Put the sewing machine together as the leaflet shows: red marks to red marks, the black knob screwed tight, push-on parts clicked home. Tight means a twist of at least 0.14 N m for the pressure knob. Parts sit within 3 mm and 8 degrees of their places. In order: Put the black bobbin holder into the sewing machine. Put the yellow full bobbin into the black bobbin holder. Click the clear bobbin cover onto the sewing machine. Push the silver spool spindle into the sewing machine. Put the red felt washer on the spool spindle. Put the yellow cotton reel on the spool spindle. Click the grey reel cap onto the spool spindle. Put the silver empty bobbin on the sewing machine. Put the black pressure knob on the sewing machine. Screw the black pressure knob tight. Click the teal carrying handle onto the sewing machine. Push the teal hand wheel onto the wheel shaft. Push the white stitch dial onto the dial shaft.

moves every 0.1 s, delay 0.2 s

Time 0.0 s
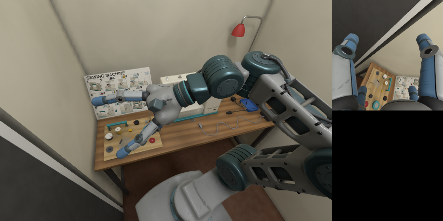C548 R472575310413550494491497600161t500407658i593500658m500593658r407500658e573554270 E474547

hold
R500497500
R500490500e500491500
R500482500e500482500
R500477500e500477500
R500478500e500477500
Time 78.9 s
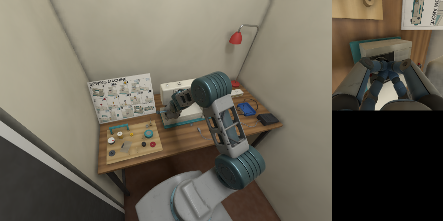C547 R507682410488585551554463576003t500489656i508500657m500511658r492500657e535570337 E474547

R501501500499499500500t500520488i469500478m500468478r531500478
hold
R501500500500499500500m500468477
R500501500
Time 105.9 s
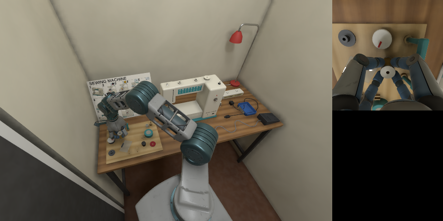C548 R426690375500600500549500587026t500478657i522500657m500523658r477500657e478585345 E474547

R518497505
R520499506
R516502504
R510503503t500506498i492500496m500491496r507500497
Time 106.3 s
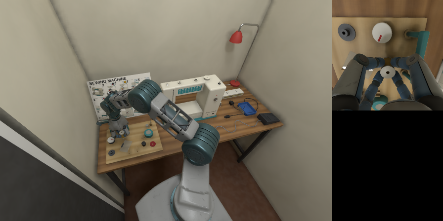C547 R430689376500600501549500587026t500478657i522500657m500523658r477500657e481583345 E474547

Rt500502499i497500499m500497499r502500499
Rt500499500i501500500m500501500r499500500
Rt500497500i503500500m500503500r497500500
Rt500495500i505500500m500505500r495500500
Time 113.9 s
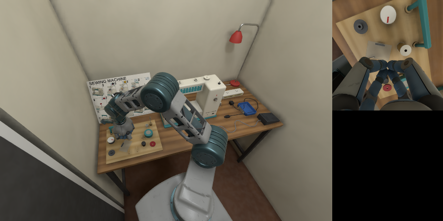C548 R440678363501600506578495563010t500485657i513500657m500514658r488500657e495569333 E474547

R478510495494511488500t500499500
R490505497497505494500r499500500
hold
R500500500500500500500
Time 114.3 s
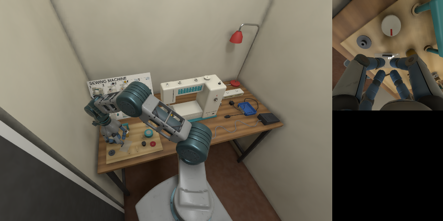C548 R429683360523597493586483548023t500479658i520500657m500521658r479500657e471583339 E474547

hold
hold
R501511501499500500500
R502521501499500499500
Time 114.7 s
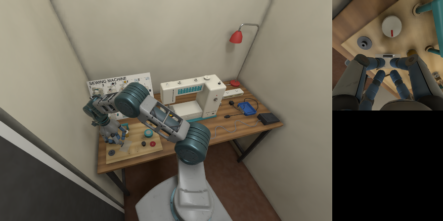C548 R429683360523597493586483548023t500479657i520500657m500521658r479500658e471583339 E474547

R502523500
R501518499
R502515499500500500500
R502513499
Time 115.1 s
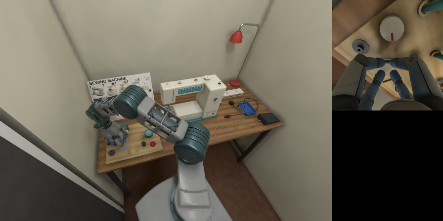C548 R430691360524597492586482548023t500479657i520500657m500521658r479500658e469587340 E474547

R501508499
R501502500
hold
hold
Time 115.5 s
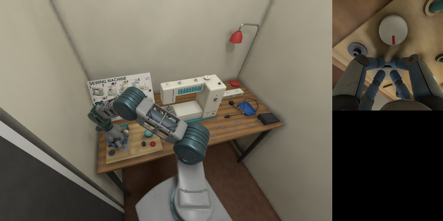C547 R430695360524597492586482548023t500479657i520500657m500521658r479500658e467589341 E474547

Rt500505500i496500500m500494500r505500500
hold
Rt500505500i496500500m500494500r505500500
Rt500500499i495500500m500494499r506500500
Rt500499500i495500500m500494499r505500500
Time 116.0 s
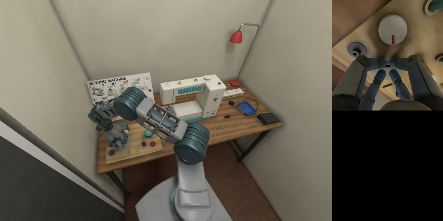C548 R430695360524597492586482548016t500482658i518500657m500518658r482500658e467589341 E474547

Ri500500499m500494500r506500500
Rt500505498i493500496m500493496r507500496
Rt500512494i482500490m500483489r517500489
Rt500518489i472500482m500473481r526500481
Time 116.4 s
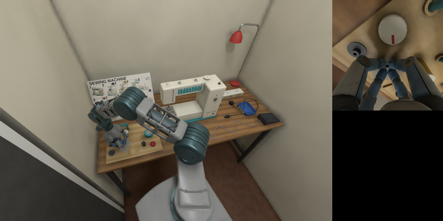C547 R430695360524597492586482548012t500482658i516500658m500513659r487500659e467589341 E474547

Rt500518489i471500481m500473481r527500481
Rt500516491r525500482
Rt500512494i474500483
hold
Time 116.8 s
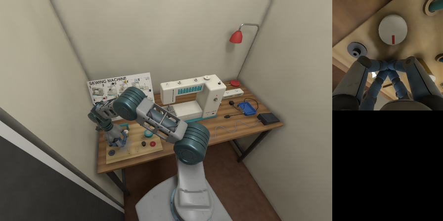C547 R430695360524597492586482548004t500489654i513500656m500511656r489500656e467589341 E474547

hold
R500498500
R500495500t500508496i479501487m500479486r520501487
R500490500i486500492m500484491r515500491e504499499
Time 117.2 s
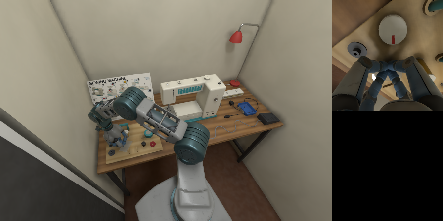C547 R430695360524597492586483548003t500489654i512500656m500511656r490500656e467589341 E474547

R500486500i485500491m500483490r516500490e506495498
R500490500t500495502i502500501m500501500r499500501
Rt500502499i491500495m500490494r510500495
R500500500t500510494i480500487m500479486r520500487
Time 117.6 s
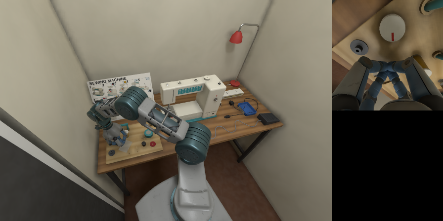C548 R430691360524597492586483548001t500490654i510500655m500510656r491500655e469588340 E474547

Rt500515491i475500483m500473482r525500482
Rt500513492m500474483r524500483
Rm500475483
hold
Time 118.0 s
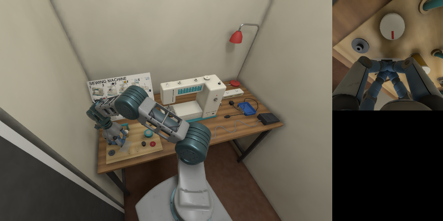C548 R430690360524597492586482548002t500489654i509500655m500510656r491500655e469587340 E474547

hold
Rt500509495i482500488m500480487r519500487
Rt500503499i491500495m500489494r510500494
Rt500497502i500500499m500498499r501500499
Rt500496502i502500501m500500499r499500500
Ri501500500r499500500
hold
Rt500504498i492500496m500490495r509500495
Rt500512494i482500489m500480488r519500488
Rt500516491i476500484m500474483r524500483
Rt500508496i486500491m500484490r515500491
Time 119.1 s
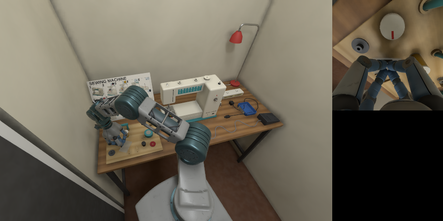C548 R430690360524597492586482548007t500486656i511500655m500512656r489500655e469587340 E474547

Rt500501499i495500497m500493496r505500497
Rt500496502i503500501m500501500r497500501
Ri503500501
Rt500498501
Rt500505497i492500495m500490494r509500495
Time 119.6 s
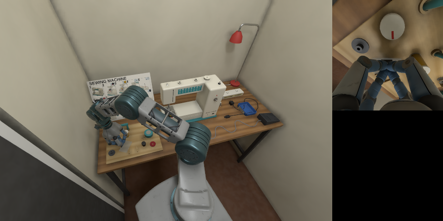C548 R430690360524597492586482548007t500486656i511500655m500512656r489500655e469587340 E474547

Rt500513493i481500488m500480487r519500488
Rt500516491i477500484m500475483r523500484
Rt500510494i484500489m500482488r517500489
Rt500503498i493500496m500491495r508500495
Rt500497501i502500501m500499500r498500500
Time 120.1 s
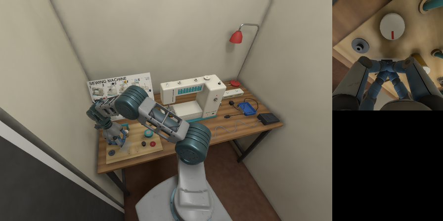C548 R430690360524597492586482548003t500488654i509500653m500511655r491500654e469587340 E474547

Rt500496502i504500502m500502501r496500502
Rr497500501
Rt500499500i501500500m500499499r501500500
Rt500508496i488500493m500487492r512500493
Rt500515492i478500486m500477485r522500486
Rt500514492i478500486m500477485r522500485
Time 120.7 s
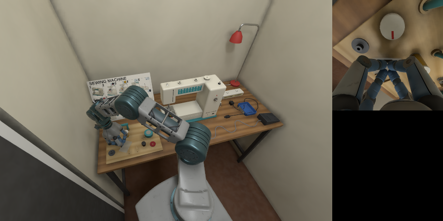C548 R430690360524597492586482548009t500485656i513500655m500513656r488500655e469587340 E474547

Rt500507497i488500493m500486492r512500493
Rt500501500i497500499m500496498r503500499
Rt500496502i504500502m500502501r496500502
Rt500496501m500502501
hold
Rt500504498i494500497m500493496r506500497
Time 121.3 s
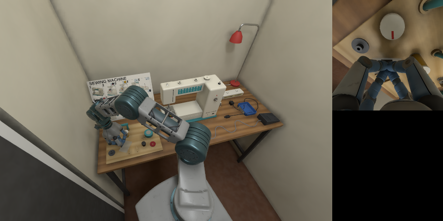C548 R430690360524597492586482548008t500486656i512500655m500513655r489500655e469587340 E474547

Rt500512494i483500490m500482489r517500489
Rt500516491i477500484m500475483r524500484
Rt500510494i484500489m500482488r517500489
Rt500503498i493500496m500491495r507500496
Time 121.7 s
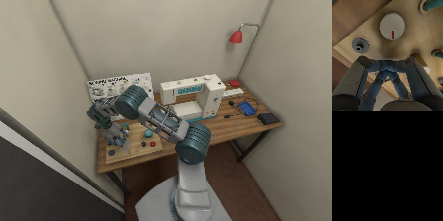C548 R430690360524597492586482548004t500488654i510500654m500511654r490500654e469587340 E474547

Rt500497502i502500501m500500501r498500501
Rt500496502i504500502m500502501r496500502
hold
hold
Rt500507496i490500494m500488493r511500494
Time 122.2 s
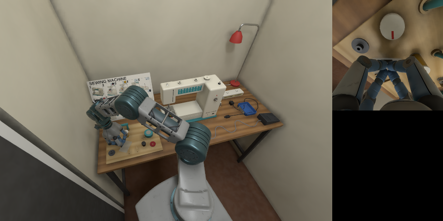C548 R430690360524597492586482548009t500485656i512500655m500513656r488500655e469587340 E474547

Rt500514492i479500487m500478486r522500486
Rt500515491i477500485m500476484r523500484
Rt500507497i487500493m500485492r513500492
Rt500501500i497500498m500495497r504500498
Rt500496503i504500502m500502502r496500502
Rt500496502m500502501
hold
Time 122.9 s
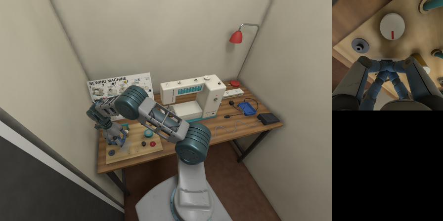C548 R430690360524597492586482548005t500488655i510500654m500511655r490500654e469587340 E474547

Rt500505497i492500496m500491495r508500495
Rt500513492i481500488m500480487r519500488
Rt500516490i477500484m500476483r523500484
Rt500509495i485500490m500483489r516500490
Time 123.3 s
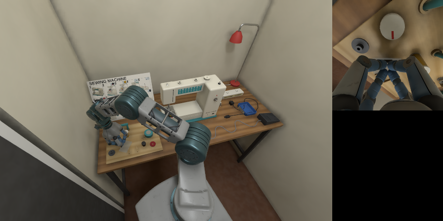C548 R430690360524597492586482548007t500486656i512500655m500512655r489500655e469587340 E474547

Rt500503499i494500497m500492496r506500497
Rt500496502i503500502m500501501r497500502
Rt500496502i504500502m500502501r496500502
hold
Rt500504499i495500497m500494497r505500497
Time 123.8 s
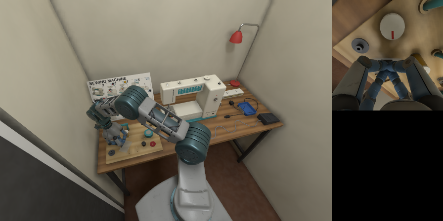C548 R430690360524597492586482548007t500486655i511500655m500512655r489500654e469587340 E474547

Rt500511494i483500490m500482489r517500490
Rt500516491i477500484m500476483r524500484
Rt500510494i484500489m500482488r517500489
Rt500503498i493500496m500491495r507500496
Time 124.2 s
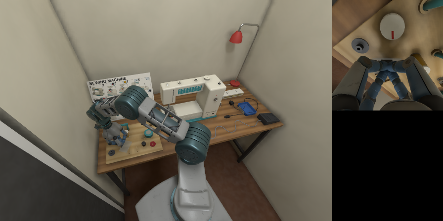C548 R430690360524597492586482548003t500489654i509500653m500511654r491500653e469587340 E474547

Rt500497501i503500501m500501500r498500501
Rt500496502i505500502m500503501r496500502
Rm500502501
Rt500502499i497500498m500496498r503500498
Rt500510495i485500492m500484491r515500491
Rt500516491i476500485m500475484r524500484
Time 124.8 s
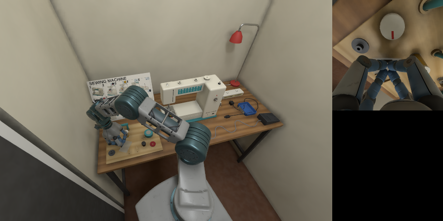C548 R430690360524597492586482548009t500485656i513500655m500513655r488500655e469587340 E474547

Rt500511494i482500489m500481488r518500488
Rt500504498i491500495m500490494r509500495
Rt500498501i500500501m500499500r499500500
Rt500495502i504500502m500503502r496500502
Rm500502501
Rt500498501
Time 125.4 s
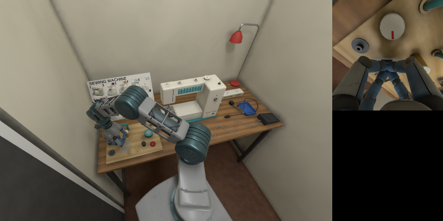C548 R430690360524597492586482548005t500488655i510500654m500511654r490500654e469587340 E474547

Rt500506497i491500495m500489494r510500495
Rt500514493i480500488m500479487r521500488
Rt500516491i477500485m500476484r523500485
Rt500508496i486500492m500485491r514500492
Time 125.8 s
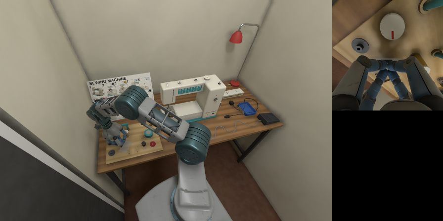C548 R430690360524597492586482548005t500487655i510500654m500511654r490500654e469587340 E474547

Rt500501499i496500497m500494496r505500497
Rt500496502i504500502m500502501r496500502
Rt500496502i504500502m500502501
hold
Rt500502499i497500498m500495498r504500498
Rt500510494i485500491m500484491r515500491
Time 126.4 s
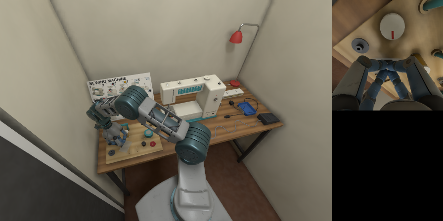C548 R430690360524597492586482548009t500485656i513500655m500513655r488500655e469587340 E474547

Rt500517490i476500484m500475483r524500483
Rt500512493i482500488m500480487r519500487
Rt500504498i491500495m500489494r509500495
Rt500498501i501500500m500499499r500500501
Rt500496502i504500502m500503501r496500502
hold
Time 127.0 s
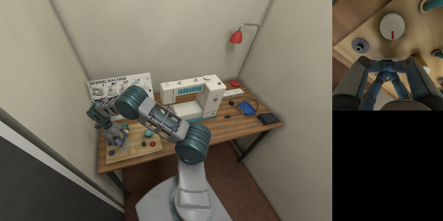C548 R430690360524597492586482548005t500488654i510500653m500511655r490500654e469587340 E474547

hold
Rt500506497i491500495m500489494r510500494
Rt500513493i480500488m500478487r521500487
Rt500515491i477500485m500476484r523500484
Rt500508496i486500492m500484491r514500492
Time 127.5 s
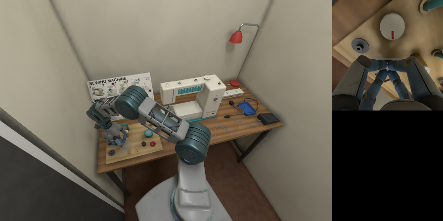C548 R430690360524597492586482548007t500486655i511500654m500512655r489500654e469587340 E474547

Rt500501500i496500498m500494497r505500498
Rt500495502i504500502m500502501r496500502
Rt500496502m500502501
hold
Rt500504498i495500497m500493496r506500496
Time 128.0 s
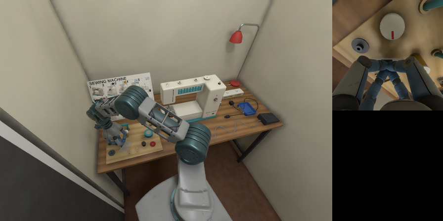C548 R430690360524597492586482548008t500486655i511500654m500513655r489500655e469587340 E474547

Rt500512493i483500490m500482489r517500489
Rt500516490i477500484m500475483r524500484
Rt500510495i484500490m500482489r517500490
Rt500503499i493500496m500491495r507500496
